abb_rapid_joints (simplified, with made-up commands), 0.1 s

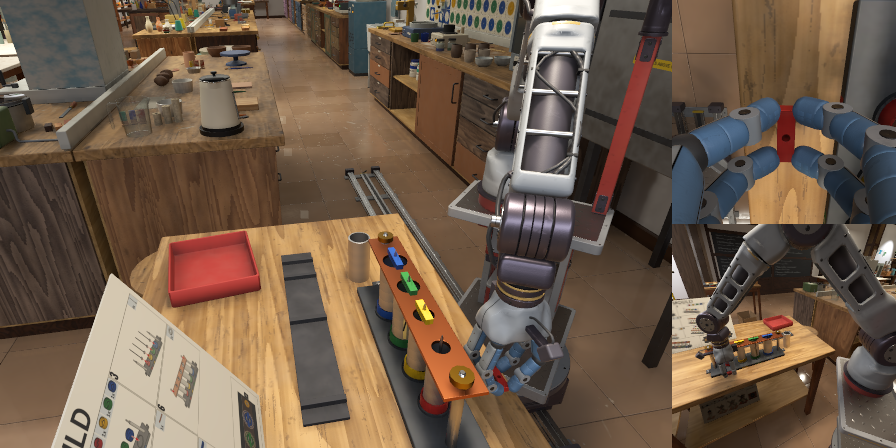R joints -14 40 99 0 42 57, 827 145 56, -1 0 -100, 73 -68 -1, 7, tips 18 -9 147, 18 14 146, -18 12 146, -18 -11 146. Torso joints 445. Base. Camera 1343 219 572, -71 -51 -48, -57 82 -2
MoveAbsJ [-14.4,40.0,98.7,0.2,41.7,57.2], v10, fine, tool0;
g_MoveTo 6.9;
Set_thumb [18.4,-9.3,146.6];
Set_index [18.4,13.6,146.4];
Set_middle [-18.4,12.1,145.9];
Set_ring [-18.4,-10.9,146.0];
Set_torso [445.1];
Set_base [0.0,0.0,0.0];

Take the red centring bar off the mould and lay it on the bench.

MoveAbsJ [-14.6,42.3,99.4,0.1,38.3,57.4], v200, fine, tool0;
g_MoveTo 0.0;
Set_thumb [18.4,1.2,141.9];
Set_index [18.4,-1.4,140.1];
Set_middle [-18.4,-1.7,140.0];
Set_ring [-18.4,2.9,140.0];
Set_base [-0.1,-0.1,0.0];
